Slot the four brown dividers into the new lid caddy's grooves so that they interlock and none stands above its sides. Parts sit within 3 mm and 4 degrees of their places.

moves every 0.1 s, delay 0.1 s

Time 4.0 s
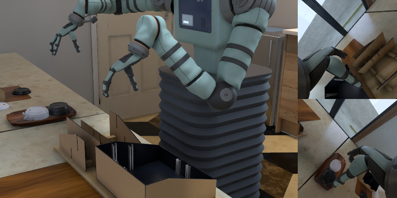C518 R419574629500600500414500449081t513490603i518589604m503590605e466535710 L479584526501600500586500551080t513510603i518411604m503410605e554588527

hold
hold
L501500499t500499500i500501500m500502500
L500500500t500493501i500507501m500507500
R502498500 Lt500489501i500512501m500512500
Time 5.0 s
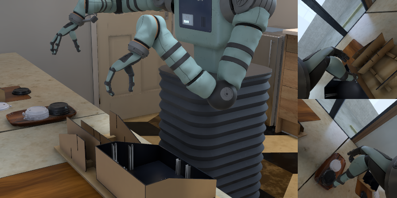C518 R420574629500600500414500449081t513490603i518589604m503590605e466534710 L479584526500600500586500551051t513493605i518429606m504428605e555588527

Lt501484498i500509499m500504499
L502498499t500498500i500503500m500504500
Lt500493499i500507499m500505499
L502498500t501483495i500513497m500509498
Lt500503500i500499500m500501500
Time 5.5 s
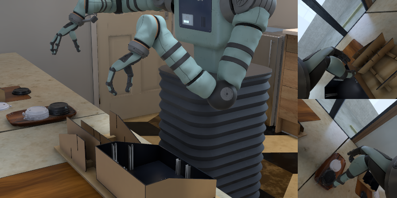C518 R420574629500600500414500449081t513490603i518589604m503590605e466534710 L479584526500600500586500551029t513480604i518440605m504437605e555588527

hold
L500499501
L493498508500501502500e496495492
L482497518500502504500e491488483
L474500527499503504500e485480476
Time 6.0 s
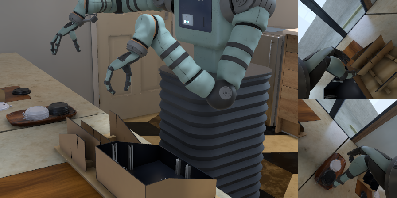C518 R420574629500600500414500449081t513490603i518589604m503590605e466534710 L476584529499600500586501550033t513484604i518438605m504438605e554587526

L471506532499503505500e481471470
L473515528499501505500e481465466
L478522516499499504500e482460466
L485525502498497503500e485459469
L492524490498496502500e490463474
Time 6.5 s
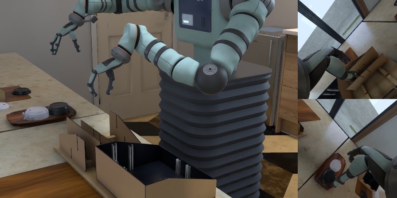C518 R419574629500600500414500449081t513490603i518589604m503590605e466534710 L463590542492600496587509549034t513484604i518438605m504437605e543571510

L496519484499496502500e494470480
L499510487500497501500e497481488
L500502494e499492495
L501499498e499498499
hold
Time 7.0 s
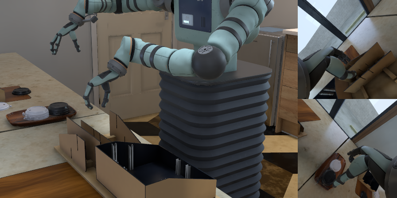C518 R420574629500600500414500449081t513490603i518589604m503590605e466533710 L459599536490599493583512554034t513484604i518438605m504437605e540558502

hold
L501512499t500498500i500502500m500502500
L501527499500499501500t500495500i500505500m500504500
L501535499m500504500
L501537499t499496500i500505500m500504500e502511508
L501535499t499497500i500505500m500504500e500509507
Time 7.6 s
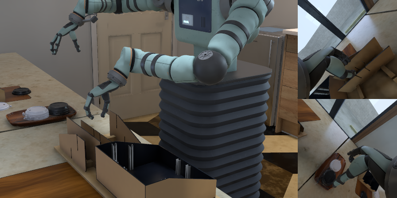C518 R420574629500600500414500449081t513490603i518589604m503590605e466534710 L459610536490599493583512555027t513481604i518442605m504441605e541563504

L501530500t500497500i500505500m500504500e500509508
L502522500t500497500i500505500m500504500
L502513500t500497500i500505500m500504500
Lt500497500i500505500m500504500
L502500500t500496500i500505500m500504500
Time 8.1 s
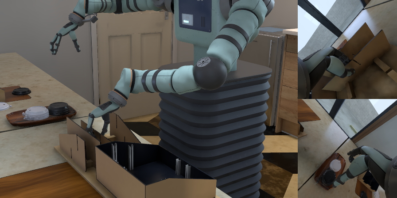C518 R420574629500600500414500449081t513490603i518589604m503590605e466533710 L459625536490599493583512554016t513476604i518449605m504446605e542567507

Lt500496500i500505500m500504500
Lt500496500i500506500m500505500
Lt500496500i500506500m500505500
Lt500496500m500505500
Lt500496500i500502499m500505500
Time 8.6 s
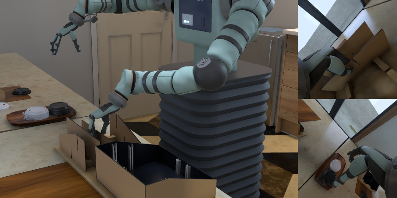C518 R420574629500600500414500449081t513490603i518589604m503590605e466534710 L459625536489599493583513554004t513471604i518456606m504453605e542567507

Lt500499500i500503499m500501500
Lt501493498i499506498m500501499
Lt501486495i499510496m500502498
L501499500t502482493i499512495m500504498
Lm500503498
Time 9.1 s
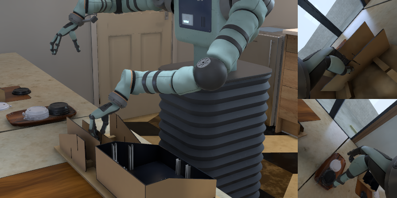C518 R420574629500600500414500449081t513490603i518589604m503590605e466534710 L459625536489599493583513554000t513470604i518459605m504457604e542567507

Lt503483493i498513494m500504498
Lt502483493i497510496
hold
hold
hold
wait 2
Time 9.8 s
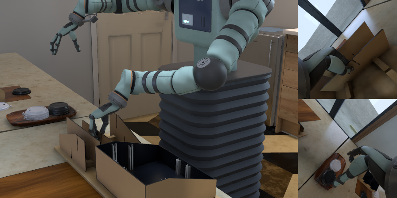C518 R420574629500600500414500449081t513490603i518589604m503590605e466534710 L459625536489599493583513554000t513468604i516458605m503457604e542567508

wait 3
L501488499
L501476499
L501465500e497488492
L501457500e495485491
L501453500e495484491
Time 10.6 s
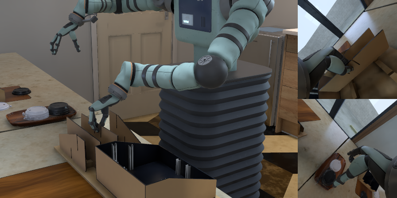C518 R420574629500600500414500449081t513490603i518589604m503590605e466534710 L459616536489599493583513554000t512468604i516458605m503457604e542564505

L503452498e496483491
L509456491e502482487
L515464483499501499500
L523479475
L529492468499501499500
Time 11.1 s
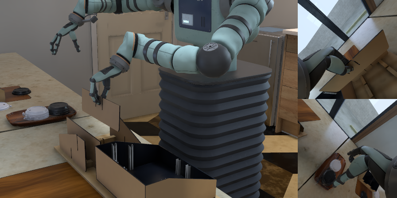C518 R419574629500600500414500449081t513490603i518589604m503590605e466534710 L462593532490599493583513554000t512468604i516458605m503457604e543555498

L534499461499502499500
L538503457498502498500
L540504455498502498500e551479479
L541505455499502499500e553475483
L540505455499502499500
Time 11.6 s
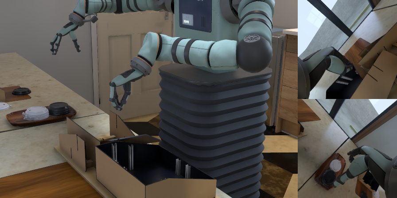C518 R420574629500600500414500449081t513490603i518589604m503590605e466534711 L480593510491599490585512551000t512465603i516459605m503459603e567547485

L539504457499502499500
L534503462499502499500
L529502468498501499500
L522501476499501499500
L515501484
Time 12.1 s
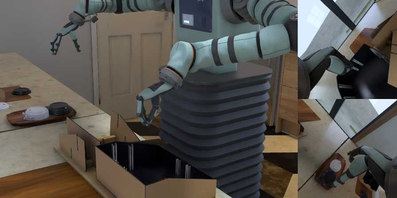C518 R420574629500600500414500449081t513490603i518589604m503590605e466534710 L499596488492599488587512547000t512465603i516459605m503459603e592534481

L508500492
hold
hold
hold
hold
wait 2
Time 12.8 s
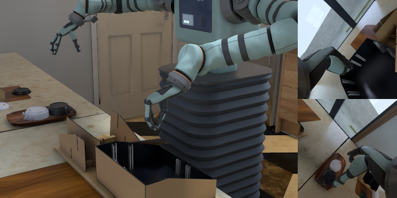C518 R420574629500600500414500449081t513490603i518589604m503590605e466534710 L503596483493599488588512547000t512465603i516459605m503459603e596531482

hold
hold
L500499501
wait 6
L499499503502497497500t501507502i501493500m500490502
L497501506505493495500t501513501i501488500m499485502
L495502508508490493500i501486500m500486502
